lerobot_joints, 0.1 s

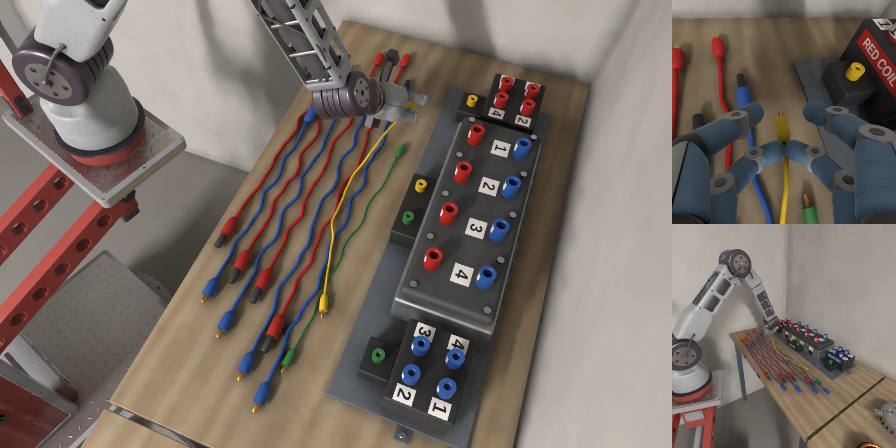R joints 61 36 117 99 41 -68, 730 -439 66, 78 -5 -62, 6 -98 17, 33, tips 18 -24 147, 18 24 146, -18 7 143, -18 -7 143. Torso joints 361. Base. Camera 30 -827 852, 41 34 -85, 64 -77 1
{"j1.pos": 61.0, "j2.pos": 36.0, "j3.pos": 117.2, "j4.pos": 98.6, "j5.pos": 41.5, "j6.pos": -67.6, "grip.pos": 26, "thumb_x.pos": 18.4, "thumb_y.pos": -24.5, "thumb_z.pos": 146.8, "index_x.pos": 18.4, "index_y.pos": 24.2, "index_z.pos": 146.4, "middle_x.pos": -18.4, "middle_y.pos": 7.3, "middle_z.pos": 143.3, "ring_x.pos": -18.4, "ring_y.pos": -7.0, "ring_z.pos": 142.8, "t1.pos": 361.4, "forward.pos": 0.0, "left.pos": 0.0, "turn_left.pos": 0.0}

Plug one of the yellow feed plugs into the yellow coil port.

{"j1.pos": 59.8, "j2.pos": 34.0, "j3.pos": 114.8, "j4.pos": 88.4, "j5.pos": 38.4, "j6.pos": -65.1, "grip.pos": 26, "thumb_x.pos": 18.4, "thumb_y.pos": -24.1, "thumb_z.pos": 146.7, "index_x.pos": 18.4, "index_y.pos": 24.3, "index_z.pos": 146.4, "middle_x.pos": -18.4, "middle_y.pos": -11.2, "middle_z.pos": 132.6, "ring_x.pos": -18.4, "ring_y.pos": 11.4, "ring_z.pos": 132.3, "t1.pos": 361.4, "forward.pos": -0.1, "left.pos": 0.0, "turn_left.pos": 0.0}
